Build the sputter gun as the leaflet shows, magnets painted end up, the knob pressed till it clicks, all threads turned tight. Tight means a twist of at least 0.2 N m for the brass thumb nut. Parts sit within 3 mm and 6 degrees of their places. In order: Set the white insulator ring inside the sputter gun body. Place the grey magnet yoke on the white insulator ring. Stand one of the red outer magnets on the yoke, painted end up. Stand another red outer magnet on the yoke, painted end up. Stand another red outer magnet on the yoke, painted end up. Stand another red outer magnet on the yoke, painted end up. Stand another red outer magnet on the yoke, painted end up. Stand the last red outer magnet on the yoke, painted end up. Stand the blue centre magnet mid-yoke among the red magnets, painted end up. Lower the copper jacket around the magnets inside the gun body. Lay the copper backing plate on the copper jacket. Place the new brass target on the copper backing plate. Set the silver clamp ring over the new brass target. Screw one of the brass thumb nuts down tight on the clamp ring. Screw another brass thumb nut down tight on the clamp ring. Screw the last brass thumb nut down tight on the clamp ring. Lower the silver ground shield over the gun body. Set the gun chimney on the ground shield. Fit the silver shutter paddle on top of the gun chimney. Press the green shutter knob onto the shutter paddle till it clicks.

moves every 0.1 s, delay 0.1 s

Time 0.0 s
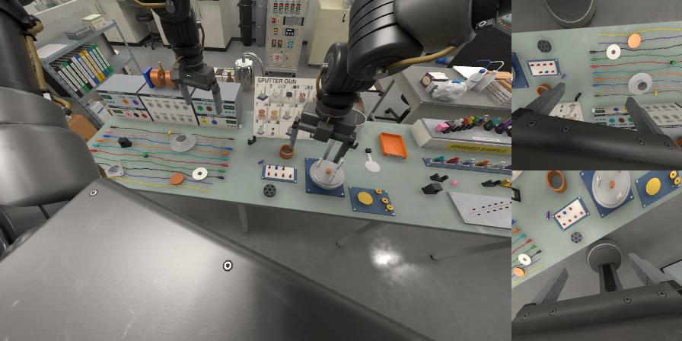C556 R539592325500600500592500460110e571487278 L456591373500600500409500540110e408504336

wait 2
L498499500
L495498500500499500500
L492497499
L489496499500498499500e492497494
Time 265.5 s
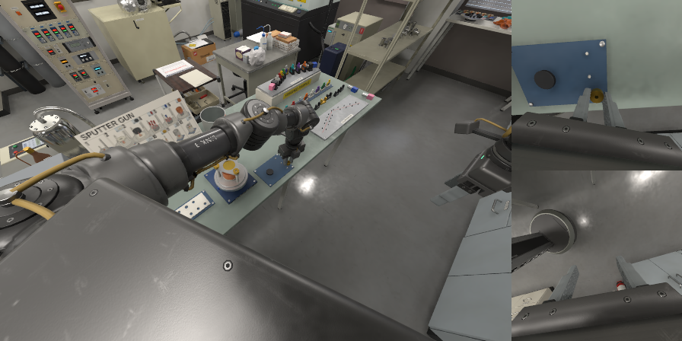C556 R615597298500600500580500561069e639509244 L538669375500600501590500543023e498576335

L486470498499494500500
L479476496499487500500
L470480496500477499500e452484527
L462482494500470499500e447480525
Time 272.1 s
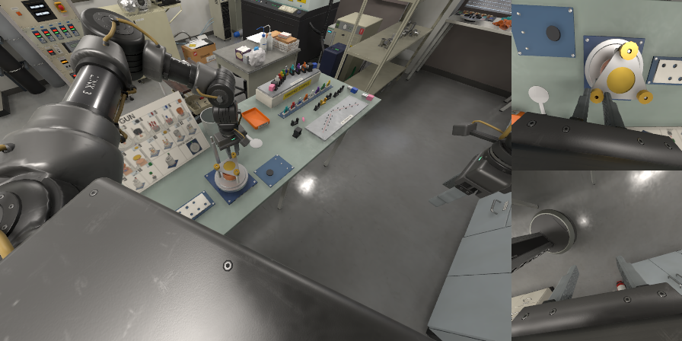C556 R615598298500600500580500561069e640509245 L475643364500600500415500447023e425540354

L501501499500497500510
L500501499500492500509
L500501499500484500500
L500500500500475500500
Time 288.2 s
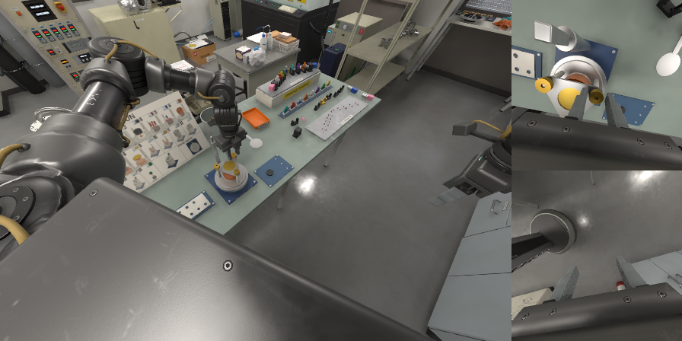C556 R615598298500600500580500561069e640509245 L475644365500600501565499576032e421551354

L500500499499445500500e499505500
L500500500499445500500e502495501
L500500500500446500500
L500500500500445500500e500499501
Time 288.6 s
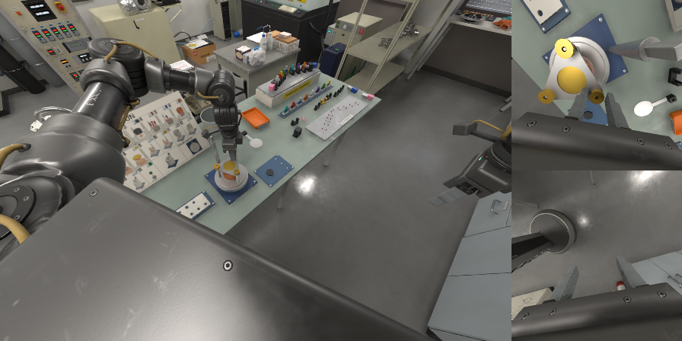C556 R615598298500600500580500561069e639510244 L475644364501600500491500600032e421552354

L499501499499445500500
L501499500500447500500e502496501
L500500500500456500500
L500499501500467500480
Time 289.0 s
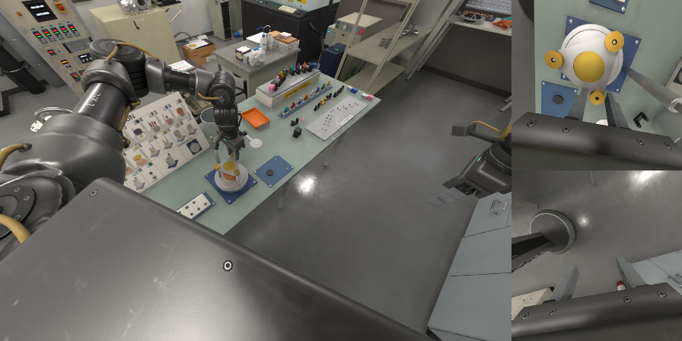C556 R615598298500600500580500561069e640510245 L475644364500600500430500571032e421551354

L500500500500480500500e500500500
L500500500500489500500
hold
L500500499500501500500
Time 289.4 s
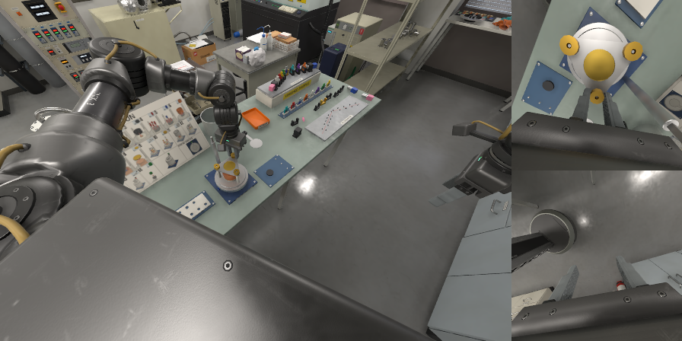C556 R615598298500600500580500561069e640510245 L475644365500600500409500542023e421551354

L500500499500511500500
L500500499500524500500
L500500499500538500500
L500500499500549500500e503494500
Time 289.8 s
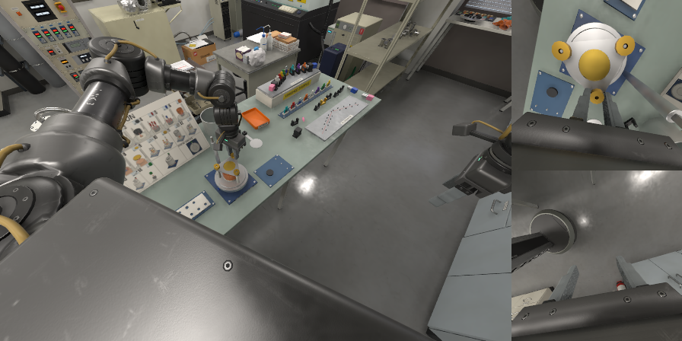C556 R615598298500600500580500561069e639509245 L475644364500600500418500557023e421550354

L500499499500554500500
L500499500500557500500
L500499500500557500500e504492500
L500499500501556500500
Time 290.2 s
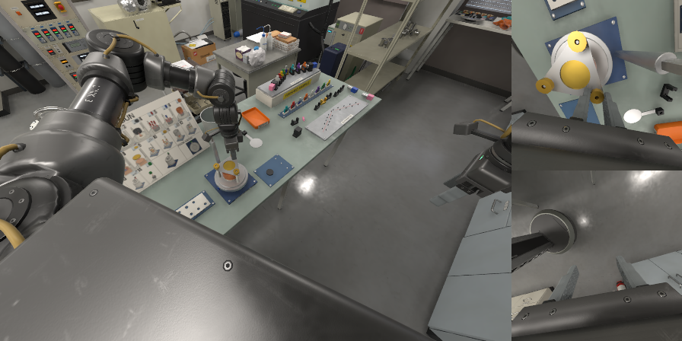C556 R615597298500600500580500561069e639509244 L475643364500600500489500599023e422547354

L500499500501555500500
L500499500501556500500e504491500
L500499500501556500500
L500499500501556500500
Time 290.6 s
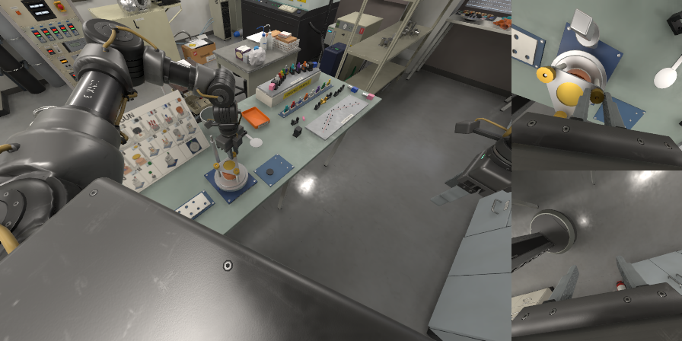C556 R615596298500600500580500561069e639509244 L475643364500600500556500583023e423544354

L500499501501555500500e503491500
L500499501501556500500
L500499501501556500500
L501499501501556500500e498499500
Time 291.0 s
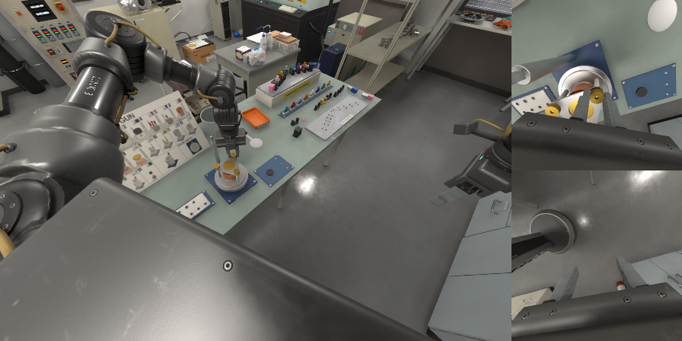C556 R615597298500600500580500561069e639509245 L475643364500600500599500516023e425541354

L501499501501556500500
L501499501501556500500
L501499501501555500500e500500500
L501499501501556500500
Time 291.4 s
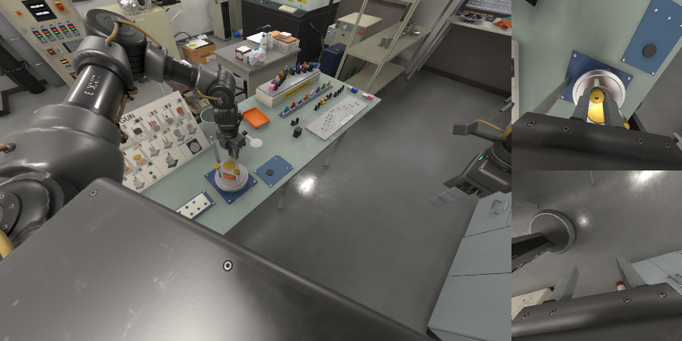C556 R615597298500600500580500561069e640509245 L475644364500600500572500431023e426540354

L501499500501556500500
L501499500501556500500e500498500
L501499500500556500500e497503500
L501499500500555500500
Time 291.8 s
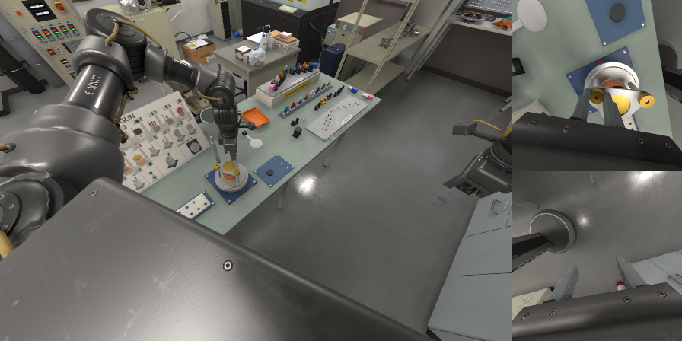C556 R615598298500600500580500561069e640509244 L475644364500600500500500400023e425540354

L501499500500556500500
L501499500500554500500e498501500
L501499500501544500500
L501499500501533500500
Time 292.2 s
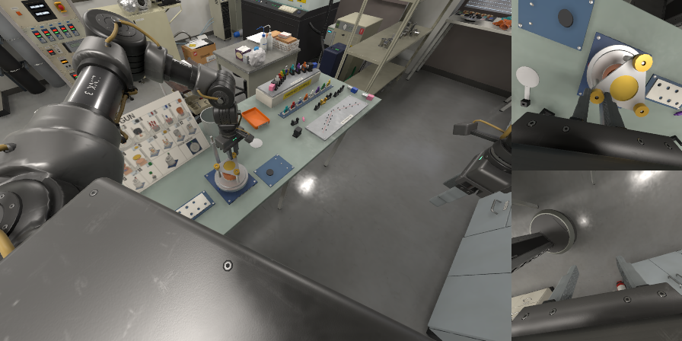C556 R615597298500600500580500561069e639509245 L475644365500600500435500424023e425541354

L501499499500518500500
hold
L501499499500501500500
hold
